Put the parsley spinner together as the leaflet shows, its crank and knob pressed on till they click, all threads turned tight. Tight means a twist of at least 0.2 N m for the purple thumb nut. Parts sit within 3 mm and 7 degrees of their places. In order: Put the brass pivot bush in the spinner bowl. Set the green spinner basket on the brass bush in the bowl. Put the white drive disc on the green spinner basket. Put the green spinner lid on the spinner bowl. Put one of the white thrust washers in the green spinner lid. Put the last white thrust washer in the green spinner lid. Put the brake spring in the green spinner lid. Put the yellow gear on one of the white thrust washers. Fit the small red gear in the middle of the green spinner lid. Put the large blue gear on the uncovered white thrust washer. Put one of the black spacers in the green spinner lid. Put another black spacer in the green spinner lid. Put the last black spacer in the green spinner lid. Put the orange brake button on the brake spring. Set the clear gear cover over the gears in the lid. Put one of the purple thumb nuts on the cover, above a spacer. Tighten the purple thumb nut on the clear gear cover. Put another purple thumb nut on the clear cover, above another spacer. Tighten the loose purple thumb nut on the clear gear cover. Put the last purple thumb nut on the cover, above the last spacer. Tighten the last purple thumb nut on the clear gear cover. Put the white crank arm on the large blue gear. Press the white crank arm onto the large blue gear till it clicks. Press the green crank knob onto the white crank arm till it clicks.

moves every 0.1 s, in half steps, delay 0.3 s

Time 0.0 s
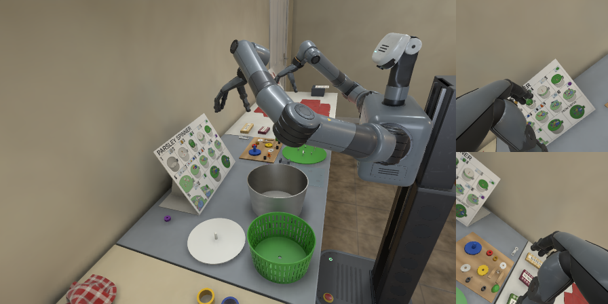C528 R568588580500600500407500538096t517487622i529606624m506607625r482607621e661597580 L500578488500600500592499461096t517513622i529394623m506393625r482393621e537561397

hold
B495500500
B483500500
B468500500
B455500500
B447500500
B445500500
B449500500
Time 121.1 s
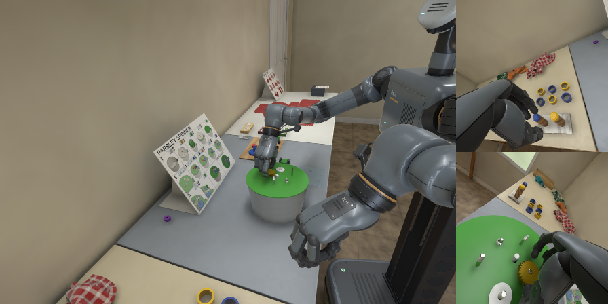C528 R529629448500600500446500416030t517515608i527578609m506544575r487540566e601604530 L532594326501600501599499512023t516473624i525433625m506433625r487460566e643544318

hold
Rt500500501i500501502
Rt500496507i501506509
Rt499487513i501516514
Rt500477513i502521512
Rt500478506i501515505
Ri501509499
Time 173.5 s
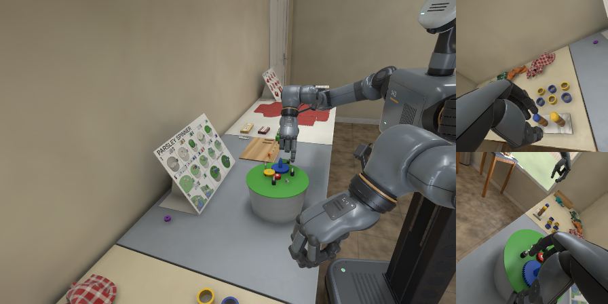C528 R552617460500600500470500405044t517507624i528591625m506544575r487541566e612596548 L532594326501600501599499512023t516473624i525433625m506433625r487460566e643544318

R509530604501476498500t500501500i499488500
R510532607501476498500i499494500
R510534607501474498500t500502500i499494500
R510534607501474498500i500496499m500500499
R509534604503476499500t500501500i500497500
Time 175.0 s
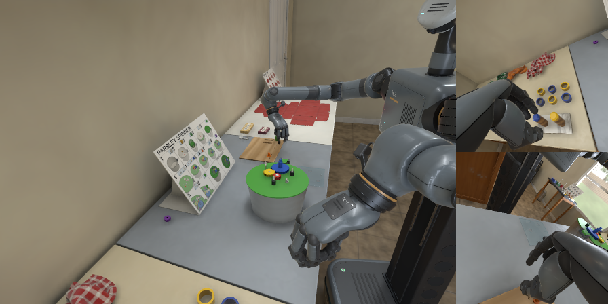C528 R560644549499600500539500408014t517525623i525568625m506544575r487540566e634590562 L532594326501600501599499512023t516473624i525433625m506433625r487460566e643544318

R504520565502484501500e471488492
R503514547502488501500e475496491
R503508523
R501502507503498499500
hold
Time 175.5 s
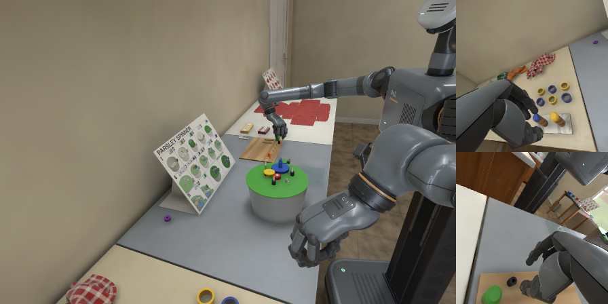C528 R562651571499600500555501417014t517525623i525568625m506544575r487541566e626585561 L532594326501600501599499512023t516473624i525433625m506433625r487460566e643544318

hold
R499518502
R499534502
R499534502
R499524502
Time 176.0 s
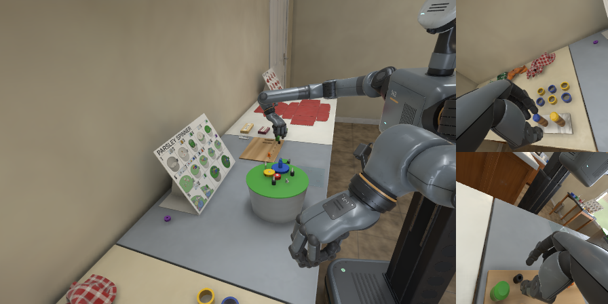C528 R562652573500600501557501418014t517525623i525568625m506544575r487541566e624585560 L532594326501600501599499512023t516473624i525433625m506433625r487460566e643544318

R500518500
R500516500500500500500
R500510500
hold
hold
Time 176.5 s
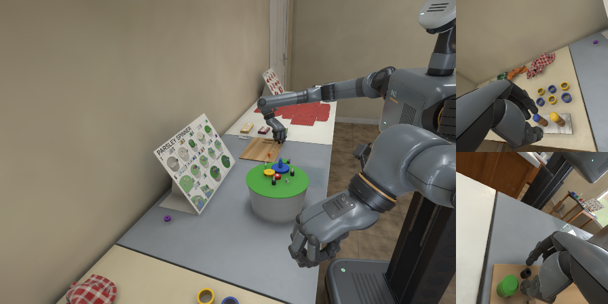C528 R562659574500600501557501418014t517525623i525568625m506544575r487541566e622589558 L532594326501600501599499512023t516473624i525433625m506433625r487460566e643544318

Rt500505500i500495500
hold
Ri500495500
Rt500503500i500495500
Rt500503500i500495500
Rt500503500i500495500
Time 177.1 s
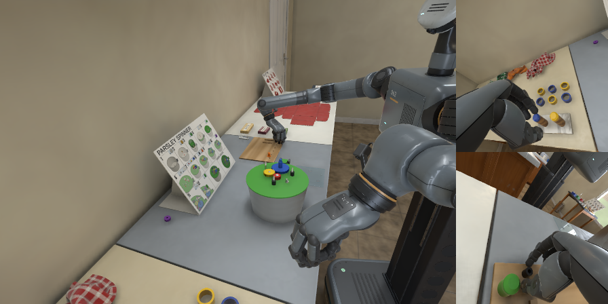C528 R562660574500600501557501418011t517527623i525566625m506544575r487541566e621589557 L532594326501600501599499512023t516473624i525433625m506433625r487460566e643544318

Rt500504500i500495500
Rt500502500i500497499m500500499
Rt501507498i500493497m500500497r500500498
Rt502512496i499488495r500500497
Rm500500497
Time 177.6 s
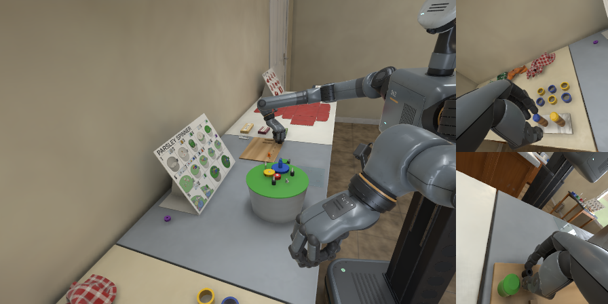C528 R562660574500600501557501418003t517532624i525559626m506544575r487541566e621589557 L532594326501600501599499512023t516473624i525433625m506433625r487460566e643544318

Rt502513496i499487495m500500497r500500497
Rm500500497r500500497
Rm500500497
Rm500500497r500500497
R501488498
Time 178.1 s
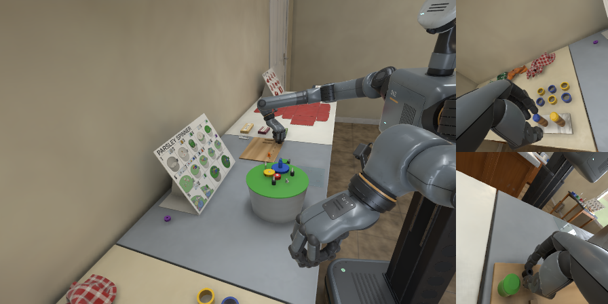C528 R562660574500600501557501418001t516534623i524558625m506544571r487541563e621589557 L532594326501600501599499512023t516473624i525433625m506433625r487460566e643544318

R500470496m500500497r500501497
R495458482500506500500
R488458458500518500500m500500497r500501498
R479462434500526500500
R474468419500532500500
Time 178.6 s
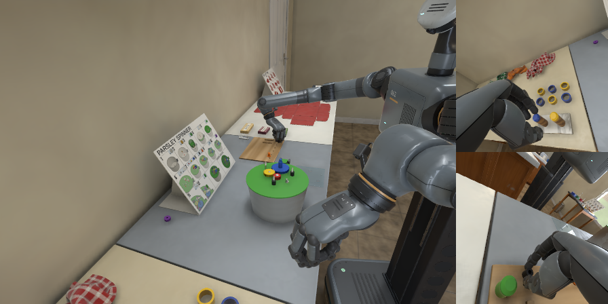C528 R562657573500600501557501418001t516533623i524557625m506544567r487541559e622588558 L532594326501600501599499512023t516473624i525433625m506433625r487460566e643544318

R472472414498534499500e520494509
R473470412498536499500e516490509
R472470409498536499500
R472472409499536502500
R472472409499536502500
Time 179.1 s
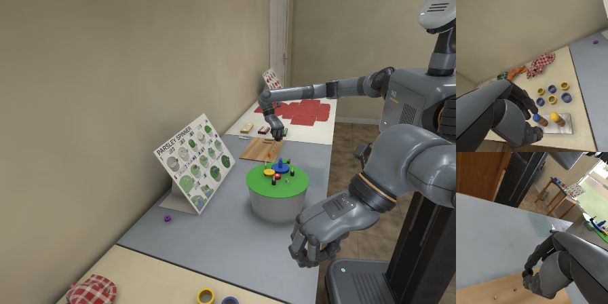C528 R556648556500600502535501406001t516533623i524557625m506544564r487542557e628586562 L532594326501600501599499512023t516473624i525433625m506433625r487460566e643544318

R471470411499536502500
R471470411499536502500
R472472409499536502500
R472472409499536502500e490496498
R472470409499536502500
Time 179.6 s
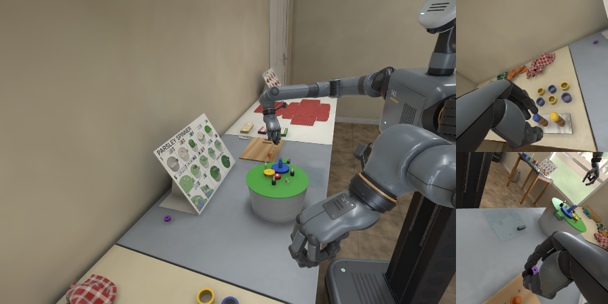C528 R549640531501600502502502400001t516533623i524557625m506544564r487542557e631585563 L532594326501600501599499512023t516473624i525433625m506433625r487460566e643543318

R471470411499534502500
R470472408497534501500t504512496m500501499r500501500
R471472411499536502500
R471472411499536502500
R472470409499536502500
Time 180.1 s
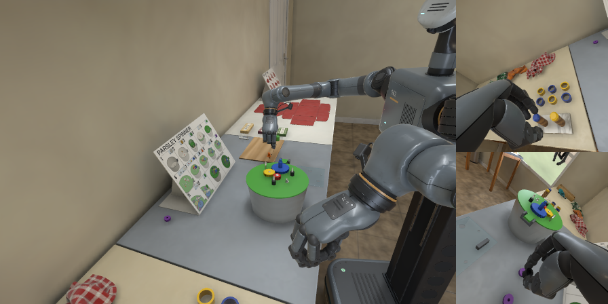C528 R542633509501600501472502404001t516533623i524557625m506544564r487542557e628585562 L532594326501600501599499512023t516473624i525433625m506433625r487460566e643543318

R471470411499536502500
R471470411499534502500
R471472411501534503500
R473472416501534503500
R476474424499530502500
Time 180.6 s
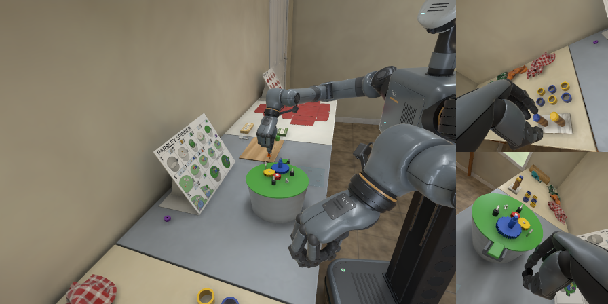C528 R534624482501600500440501420001t517533623i524557625m506545563r486543557e617588555 L532594326501600501599499512023t516473624i525433625m506433625r487460566e643543318

R482482442499524502500
R488496462500516500500
R494504480500508500500
hold
R500502500
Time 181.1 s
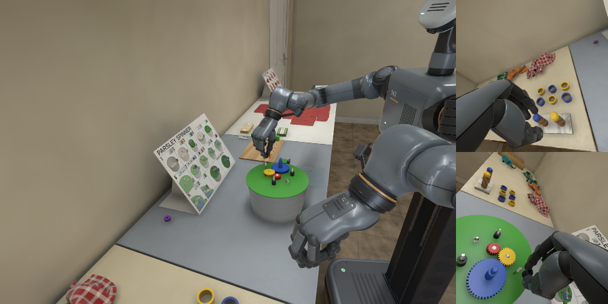C528 R527617461501600500420501440001t517533623i524557625m506545563r486543557e603590543 L532594326501600501599499512023t516473624i525433625m506433625r487460566e643543318

hold
hold
hold
R501508503
R501514503
R502514501
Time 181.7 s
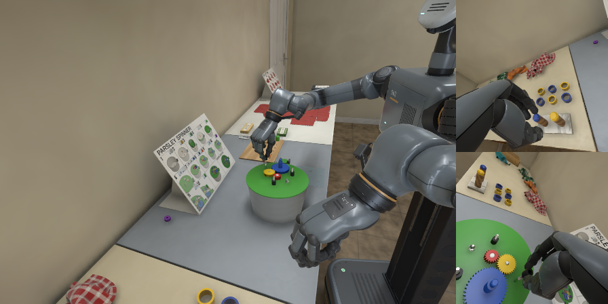C528 R526618458501600500418501443001t517533623i524557625m506545563r486543557e601590541 L532594326501600501599499512023t516473624i525433625m506433625r487460566e643543318

R500510500
R500510500
R500508500
hold
hold
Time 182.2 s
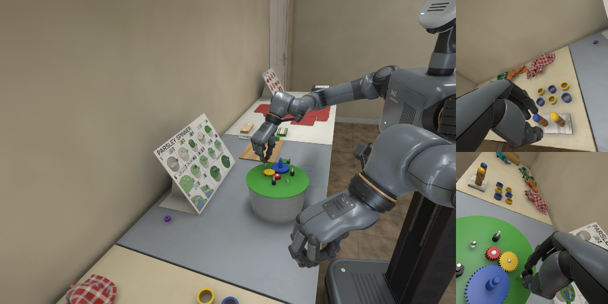C528 R527621458501600500418501443001t517533623i524557625m506545563r486543557e602592541 L532594326501600501599499512023t516473624i525433625m506433625r487460566e643543318

R500500500
hold
R500502500
R500512500
R502522501
R502526501
R500524500
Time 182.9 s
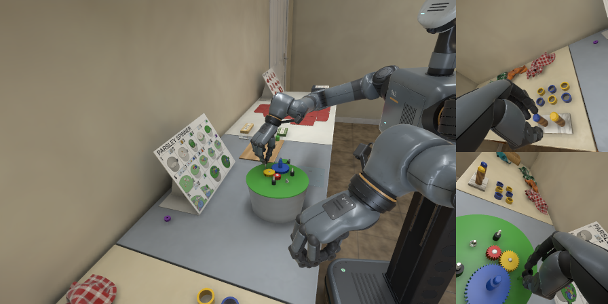C528 R527622458501600500418501443001t517533623i524557625m506545563r486543557e602592541 L532594326501600501599499512023t516473624i525433625m506433625r487460566e643543318

R500520500
R500514500t502509498i499491497
R500508500t501503499i500497499
Rt500499500i500501500
Rt500499500i500501500
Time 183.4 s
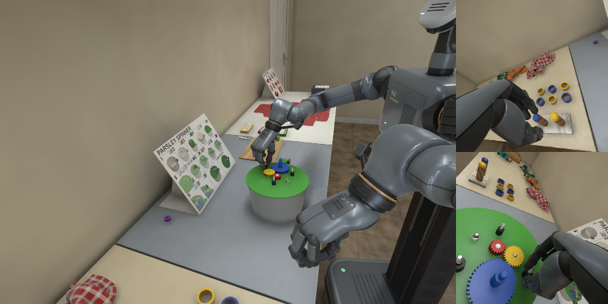C528 R527628458501600500418501443001t517533623i524557625m506545563r486543557e603595540 L532594326501600501599499512023t516473624i525433625m506433625r487460566e643543318

Rt500499500i500502500
Rt500498500i500502500
Rt501495500i501506500m500499502r500499502
Ri501507500m500499506r500499505
Rt501498500i501507500r500499505
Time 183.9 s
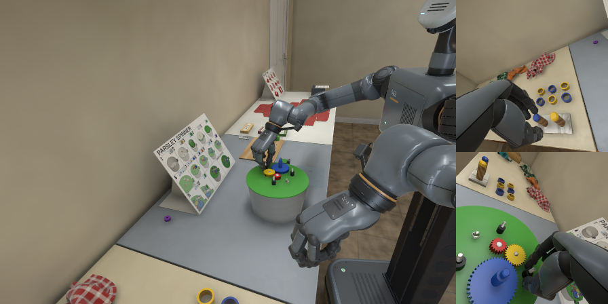C528 R527629458501600500418501442004t516531623i525559625m506545563r486543557e603595540 L532594326501600501599499512023t516473624i525433625m506433625r487460566e643543318

Ri501505500m500500506r500499506
Rm500500506r500499505
Rm500500505r500499504
Ri500501501
Ri500500501
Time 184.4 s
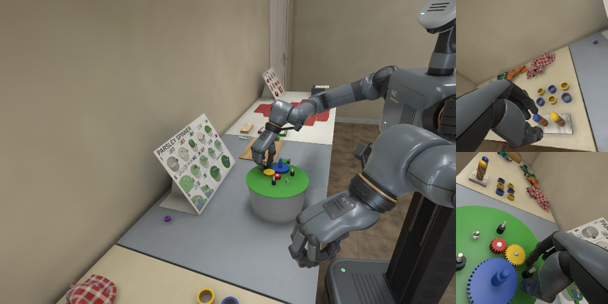C528 R527629458501600500418501442012t517527623i525567624m506544569r487541562e603595540 L532594326501600501599499512023t516473624i525433625m506433625r487460566e643543318

Rm500500501
R500498500t499497500i500503500
R500486500
R500474500t499496501
R500470500t500496501i500502500
R500472500t500497500i500501500
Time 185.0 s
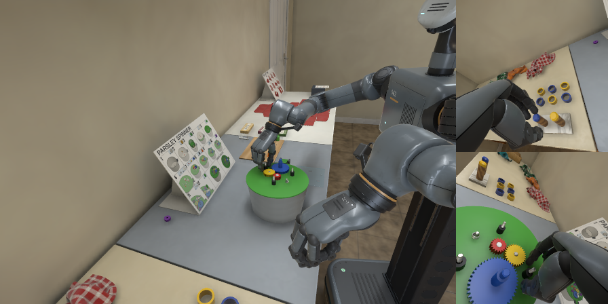C528 R527629458501600500418501442013t517527623i525568625m506544575r487540566e603595540 L532594326501600501599499512023t516473624i525433625m506433625r487460566e643543318

R500482500
hold
hold
hold
hold
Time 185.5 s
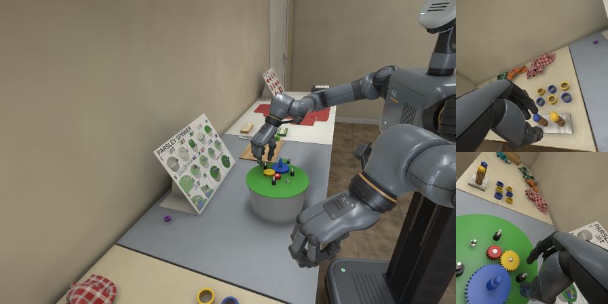C528 R527622458501600500418501442020t516522624i526571625m506544575r487540566e602593540 L532594326501600501599499512023t516473624i525433625m506433625r487460566e643543318

hold
Rt500497501i500505501m500500504
Rt500486502i501516502m500504522
Rt500475500i503527500m500527542
Rt501472497i503527497m500552542
Rt501479497i502518497m500552525
Rm500537507
Rm500517500
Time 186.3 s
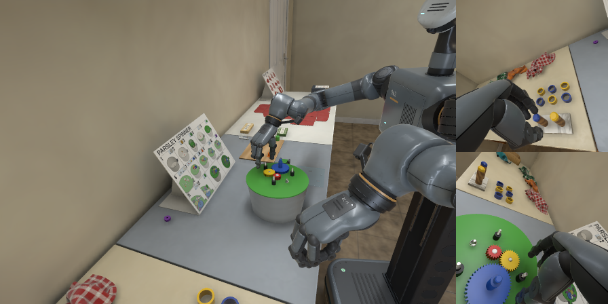C528 R526622458501600500418501443044t516508625i527588627m506549600r487540566e602593540 L532594326501600501599499512023t516473624i525433625m506433625r487460566e643543318

Rt500499500
hold
hold
R502480505500502500500t500503501i500497501m500498500
R503466514500504500500t500508502i499492501m500492500
R509480539499510502500t500512502i499489501m500489500e518486528
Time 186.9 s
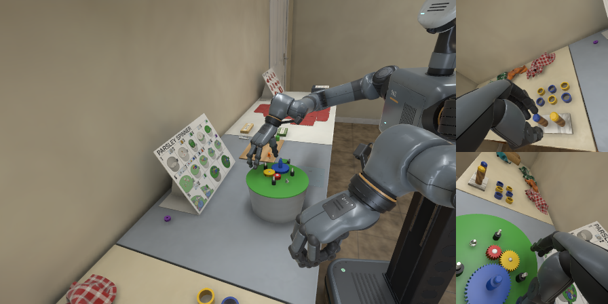C528 R526622458501600500418501443096t517487622i529605624m506606625r487540566e602593540 L532594326501600501599499512023t516473624i525433625m506433625r487460566e643543318

R515506566500518500500t500510501i499491499m500489500
R518526584500524500500t500511500m500488500
R519536591500524500500t499509500i500495499m500488500
R519540591500526500500t499510500i499490500m500488500
R520540589500526500500t500510500i499488500m500488500
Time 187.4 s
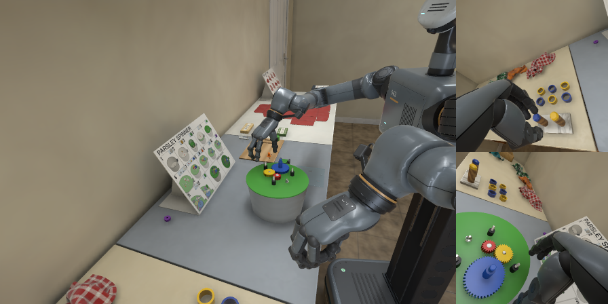C528 R528619466501600500414500449079t517498624i528592626m506596625r487540566e606590546 L532594326501600501599499512023t516473624i525433625m506433625r487460566e643544318

R518540589500524500500t500509500i499489500m500488500
R518540589501524498500t500509500i499488500m500488500
R519540591501526498500t500509500i499490500m500494500
R519542591502526501500t500510500i499494500m500496500e560486526
R519542591502526501500t500501499m500497499
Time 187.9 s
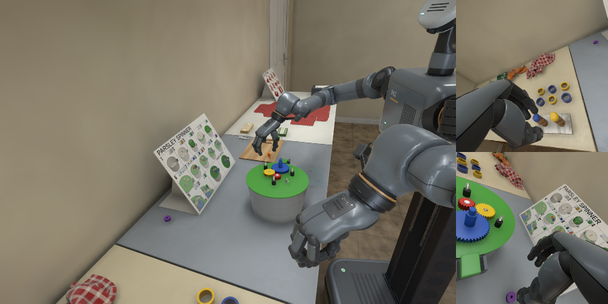C528 R533629491500600499404500471048t517513624i526578625m506576625r487540566e625592558 L532594326501600501599499512023t516473624i525433625m506433625r487460566e643544318

R520540589500524500500t500505499i500495499m500495499r500500499
R520540589500524500500t500501500i500499500m500499500r500500501
R519540587500526500500t500507499i500497499m500499499r500500499
R516534577500524500500t500501500i500502500m500502500r500500501
R513530569502520501500
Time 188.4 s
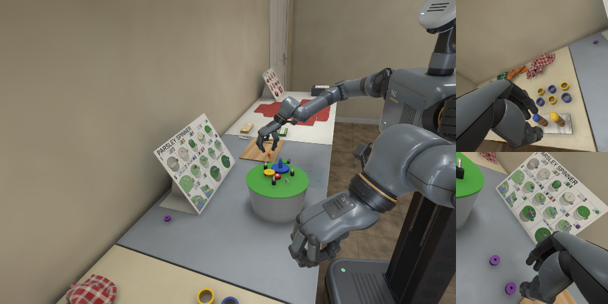C528 R539640515500600499400500495028t517523623i525568625m506567624r487540566e641589564 L532594326501600501599499512023t516473624i525433625m506433625r487460566e643544318

R512524553502514501500
R508516541500510500500
R505510519501506498500
R502504505
R500500500
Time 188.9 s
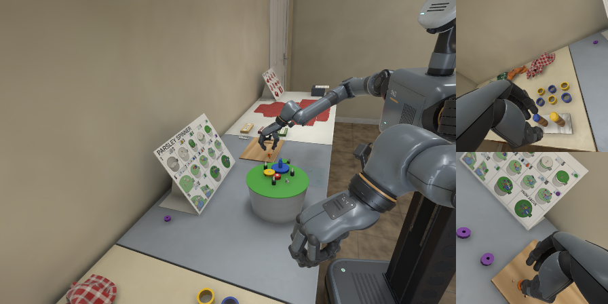C528 R542649534500600499401500513025t517526623i525568624m506568624r487540567e650587566 L532594326501600501599499512023t516473624i525433625m506433625r487460566e643544318

hold
R500502500
R500516500
R500530500
R500530500
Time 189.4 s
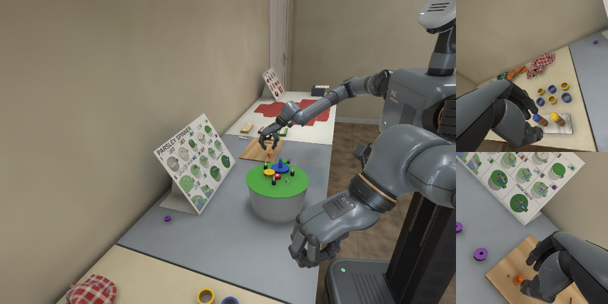C528 R543651538501600499401501517026t517526623i525568624m506568624r487540567e651587566 L532594326501600501599499512023t516473624i525433625m506433625r487460566e643544318

R500522500
R500518500
R501516498
R501510498
R500504500
